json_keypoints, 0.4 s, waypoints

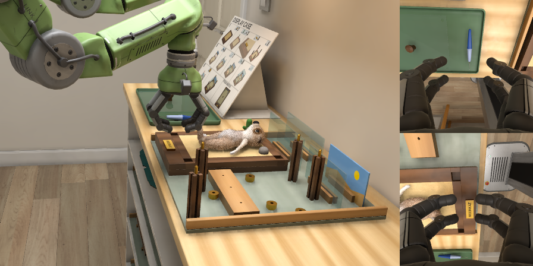R 360 -33 91, 0 1 -100, -100 1 0, 27, tips 18 -21 130, 18 21 130, -18 21 130, -18 -21 130. L 439 300 161, -1 -1 -100, 0 -100 1, 65, tips 19 41 147, 18 -40 147, -18 -40 147, -18 40 147. Base. Camera 145 -1015 455, 25 91 -34, 97 -24 7
{"right": {"points": [360.1, -33.3, 211.4, 383.3, -32.9, 91.4, 336.7, -32.4, 91.5], "thumb": [18.3, -21.4, 130.3], "index": [18.4, 21.2, 129.9], "middle": [-18.4, 21.1, 130.0], "ring": [-18.4, -21.1, 130.1]}, "left": {"points": [440.0, 300.7, 280.6, 439.1, 257.6, 160.9, 439.2, 342.2, 160.3], "thumb": [18.5, 40.5, 146.7], "index": [18.4, -40.1, 146.7], "middle": [-18.4, -40.4, 146.7], "ring": [-18.4, 40.3, 146.6]}, "base": [0.0, 0.0, 0.000]}

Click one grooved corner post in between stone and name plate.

{"right": {"points": [363.3, -49.7, 220.0, 386.5, -50.2, 99.9, 339.3, -49.6, 100.1], "thumb": [18.3, -21.3, 130.4], "index": [18.4, 21.5, 130.8], "middle": [-18.4, 21.8, 131.0], "ring": [-18.4, -21.2, 130.0]}, "left": {"points": [439.9, 300.2, 280.8, 439.0, 257.2, 161.0, 439.1, 341.8, 160.5], "thumb": [18.5, 40.6, 146.6], "index": [18.4, -40.6, 146.6], "middle": [-18.4, -40.8, 146.5], "ring": [-18.4, 40.2, 146.6]}, "base": [0.1, 0.2, 0.000]}
